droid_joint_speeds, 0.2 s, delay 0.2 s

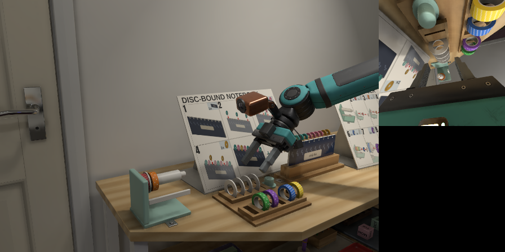R joints -31 6 109 50 47 -83, 611 479 91, 7 69 -72, -100 10 0, 62. Base. Camera 116 1070 371, 78 -58 -22, -59 -81 0

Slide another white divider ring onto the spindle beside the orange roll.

[0.00, 0.04, 0.08, 0.10, -0.08, -0.15, 0.44, 0.000, 0.000, 0.00]
